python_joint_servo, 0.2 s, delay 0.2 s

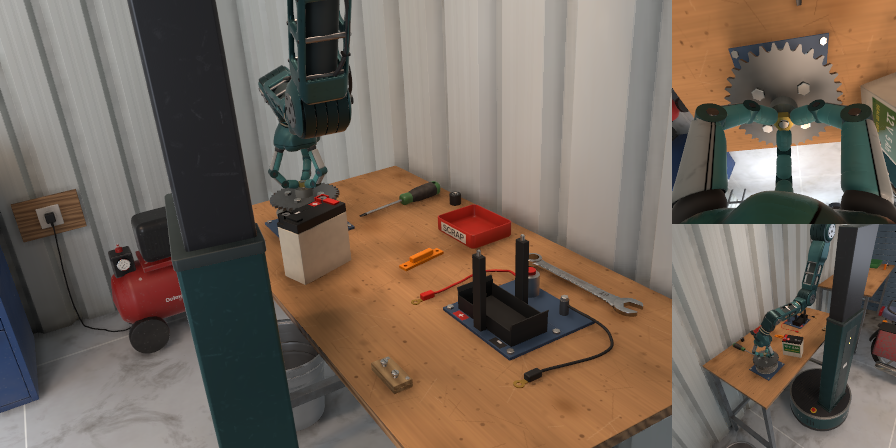R joints -92 15 78 -21 -60 -145, 98 449 95, 0 0 -100, -46 -89 0, 18, tips 0 -17 136, 15 9 136, -15 9 136. Torso joints 830. Base. Camera -140 -801 573, 21 89 -41, 95 -28 -11
arm.servo_j([-1.607, 0.266, 1.370, -0.374, -1.041, -2.532])
arm.gripper.move(0.018)
arm.move_thumb(0.000, -0.017, 0.136)
arm.move_index(0.015, 0.009, 0.136)
arm.move_middle(-0.015, 0.009, 0.136)
torso.move(0.830)
base.move(0.000, 0.000, 0.000)

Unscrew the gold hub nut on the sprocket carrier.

arm.servo_j([-1.690, 0.442, 1.089, -0.700, -1.491, -1.607])
arm.gripper.move(0.022)
arm.move_thumb(0.000, -0.018, 0.136)
arm.move_index(0.016, 0.009, 0.136)
arm.move_middle(-0.016, 0.009, 0.136)
